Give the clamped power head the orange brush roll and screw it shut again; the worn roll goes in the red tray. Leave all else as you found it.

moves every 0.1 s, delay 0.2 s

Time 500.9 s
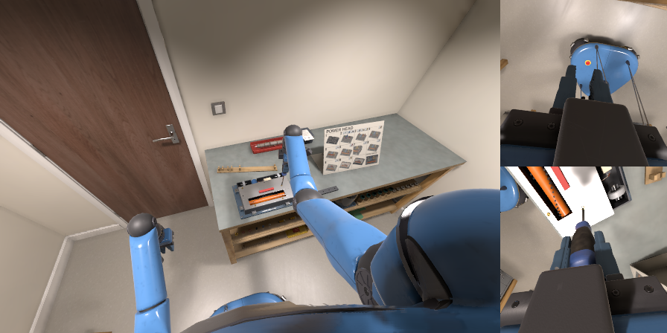C549 R546680402501600500526499597030e547628322 L417693306500600500596500528022e443655233 E484549

R500501500500557501500
R500501500500557500500
R500501500499557500500
R501501500500557501500
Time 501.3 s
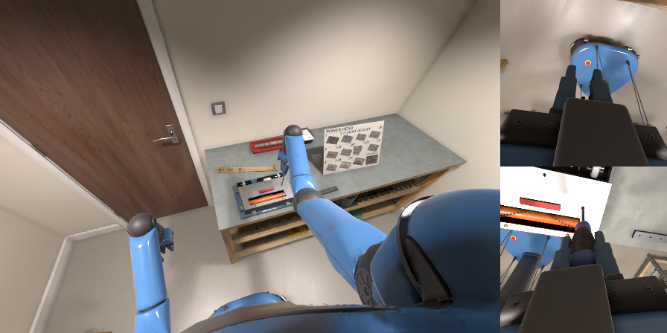C549 R546680402501600500590499543030e547628322 L417693306500600500596500527022e443655233 E484549

R501501499500557501500
R500501499500557500500
R500501499500557500500
R500501499500557501500
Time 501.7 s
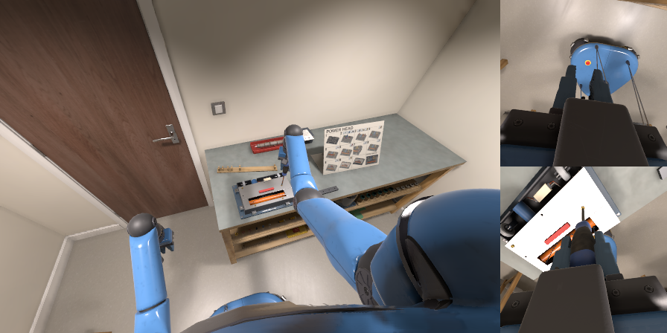C549 R546680402501600500591499458030e547628322 L417693306500600500596500527022e443655233 E484549

R500501499500557501500
R500501500499557501500
R500501500499557501500
R500501499500556500500
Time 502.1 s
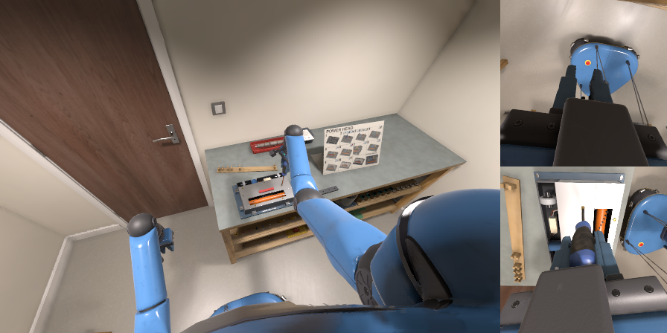C549 R546680402500600500526500404030e547628322 L417693306500600500596500527022e443655233 E484549

R500501499500557500500
R500501499500557500500
R500501499500557500500
R500501499500557500500
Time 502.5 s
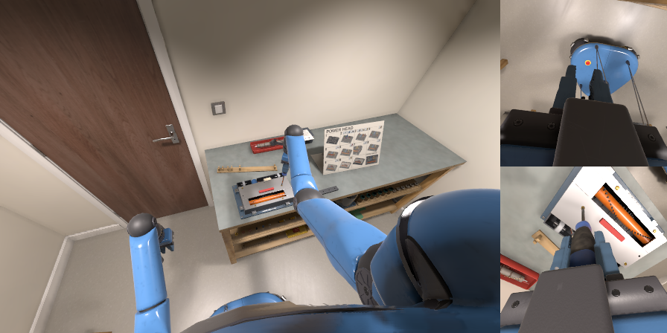C549 R546680402500600500444500417030e548628322 L417693306500600500596500528022e443655233 E484549

R500501499500553500500
R500501499500533500500
hold
hold
